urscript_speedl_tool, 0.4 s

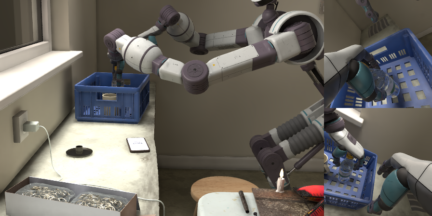R -84 267 2217, -4 100 -3, -96 -3 29, 93, tips 22 1 154, 30 115 155, 6 115 154. L -213 383 2109, 0 100 0, 16 0 -99, 58, tips 21 -16 154, 30 -94 155, 5 -94 155. Camera 1181, 1 24 97, 100 -2 0

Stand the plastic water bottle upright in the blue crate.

speedl(in_tool([0.005, 0.082, 0.033, -0.09, 0.07, 0.69]), a=5) # right
rq_move(123) # right
set_thumb([0.000, 0.031, 0.000]) # right
set_index([0.000, -0.033, 0.000]) # right
set_middle([0.000, -0.034, 0.000]) # right
speedl(in_tool([-0.002, 0.001, -0.149, 0.00, 0.00, 0.00]), a=5) # left
rq_move(93) # left
set_thumb([0.000, 0.012, -0.001]) # left
set_index([0.000, -0.016, -0.001]) # left
set_middle([0.001, -0.016, -0.001]) # left
